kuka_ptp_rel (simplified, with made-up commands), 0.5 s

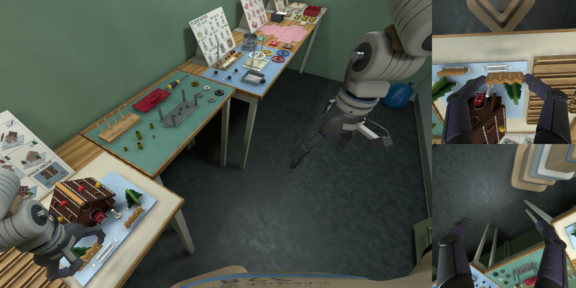R joints 133 53 -121 132 -77 22 68, 296 -331 311, 0 0 -100, -11 99 0, 123, tips 0 -70 146, 0 70 147. L joints 83 44 -112 121 -69 -18 118, 283 282 102, 0 1 -100, -69 72 0, 67, tips 0 44 146, 0 -39 147. Torso joints 659. Base. Camera 91 -21 673, 63 -17 -76, -26 -97 0

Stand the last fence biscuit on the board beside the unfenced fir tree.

R: PTP_REL {A1 0.05, A2 0.10, A3 0.00, A4 0.13, A5 -0.02, A6 -0.01, A7 0.04}
R: GRIP(122.9)
L: PTP_REL {A1 -5.65, A2 -4.02, A3 -0.39, A4 -10.30, A5 4.95, A6 -1.44, A7 -6.48}
L: GRIP(52.1)
